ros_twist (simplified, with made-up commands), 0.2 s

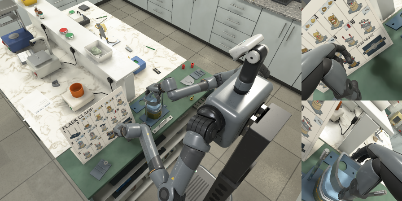R 513 49 1073, 1 0 -100, 100 2 1, 80, tips 17 -1 123, 28 95 125, 6 96 125, -17 96 121. L 451 349 1034, 1 0 -100, -100 -2 -1, 27, tips 17 -17 108, 27 -76 109, 6 -44 75, -13 -40 67. Base. Camera -144 700 2180, 46 -44 -78, -69 -72 0

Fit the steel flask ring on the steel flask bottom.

right_twist: {linear: {x: -0.060, y: 0.017, z: -0.001}, angular: {x: 0.02, y: 0.02, z: 0.03}}
right_gripper: {position: 0.065}
right_thumb: {thumb_x: 0.000, thumb_y: 0.000, thumb_z: 0.000}
right_index: {index_x: 0.004, index_y: 0.005, index_z: -0.004}
right_middle: {middle_x: 0.000, middle_y: 0.000, middle_z: 0.000}
right_ring: {ring_x: 0.000, ring_y: -0.006, ring_z: 0.003}
left_twist: {linear: {x: 0.000, y: 0.000, z: 0.000}, angular: {x: 0.00, y: 0.00, z: 0.00}}
left_gripper: {position: 0.027}
left_thumb: {thumb_x: 0.000, thumb_y: 0.000, thumb_z: 0.000}
left_index: {index_x: 0.000, index_y: 0.000, index_z: 0.000}
left_middle: {middle_x: 0.000, middle_y: 0.000, middle_z: 0.000}
left_ring: {ring_x: 0.000, ring_y: 0.000, ring_z: 0.000}
cmd_vel: {linear: {x: 0.000, y: 0.000}, angular: {z: 0.00}}
